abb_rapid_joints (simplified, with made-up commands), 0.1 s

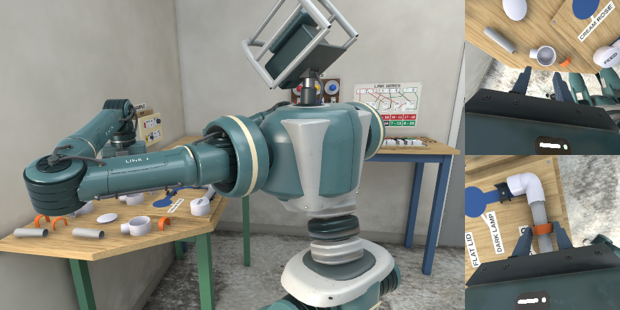R joints 96 4 -106 80 -106 90 -59, 528 -25 884, 33 -32 -89, -69 -73 0, 43. L joints 93 89 -72 124 -80 104 -162, 326 385 1002, 5 -1 -100, -31 -95 0, 44. Torso joints 338. Base. Camera -450 519 1277, 82 -51 -26, -53 -84 -4
T_ROB_R: MoveAbsJ [95.9,4.4,-106.0,80.4,-105.5,89.5,-59.3], v10, fine, tool0;
T_ROB_R: g_MoveTo 42.6;
T_ROB_L: MoveAbsJ [92.5,89.5,-72.4,123.6,-79.6,103.9,-162.4], v10, fine, tool0;
T_ROB_L: g_MoveTo 44.0;
Set_torso [337.9];
Set_base [0.0,0.0,0.0];

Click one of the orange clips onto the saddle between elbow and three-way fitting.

T_ROB_R: MoveAbsJ [95.8,4.4,-105.8,80.2,-105.3,89.5,-59.5], v10, fine, tool0;
T_ROB_R: g_MoveTo 52.1;
T_ROB_L: MoveAbsJ [92.5,89.5,-72.5,123.6,-79.7,103.9,-162.4], v10, fine, tool0;
T_ROB_L: g_MoveTo 44.6;
